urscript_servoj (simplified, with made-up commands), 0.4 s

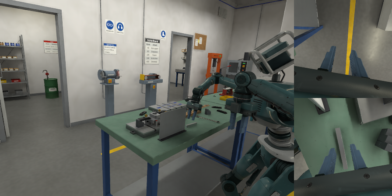R joints 109 51 -119 112 -87 59 11, 458 -191 65, 16 18 -97, 73 -68 0, 33. L joints 114 82 -87 122 -73 111 -97, 322 358 226, 0 1 -100, -64 77 0, 33. Torso joints 401. Base. Camera 587 1086 502, 16 -96 -23, -98 -18 3
right: servoj([1.8937, 0.8911, -2.0698, 1.9511, -1.5129, 1.0252, 0.1877])
right: rq_move(178)
left: servoj([1.9847, 1.4393, -1.5107, 2.1336, -1.2668, 1.9343, -1.6932])
left: rq_move(179)
set_torso([0.401])
set_base([0.000, 0.000, 0.0000])

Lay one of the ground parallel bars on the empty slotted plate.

right: servoj([1.8390, 0.8815, -2.0877, 1.9527, -1.5765, 0.9690, 0.2413])
set_base([0.000, 0.000, 0.0001])
